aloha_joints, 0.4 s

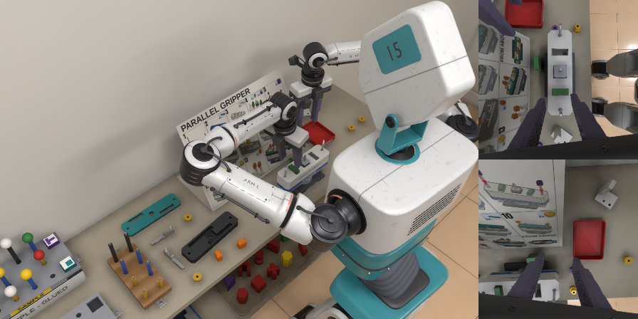R joints 103 30 -97 94 -78 90 70, 473 -122 988, 0 0 -100, -11 -99 0, 52. L joints 108 32 -99 116 105 -71 5, 373 34 988, 2 -23 -97, -98 -21 3, 47. Torso joints 359. Base. Camera -320 747 2070, 54 -40 -74, -60 -80 0
[1.888, 0.554, -1.723, 2.031, 1.831, -1.237, 0.090, 0.36, 1.805, 0.531, -1.686, 1.645, -1.366, 1.562, 1.216, 0.40, 0.359, 0.000, 0.000, 0.000]

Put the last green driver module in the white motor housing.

[1.961, 0.678, -1.828, 1.973, 1.880, -1.339, 0.515, 0.36, 1.723, 0.406, -1.705, 1.706, -1.438, 1.474, 1.174, 0.40, 0.359, 0.000, 0.000, 0.000]
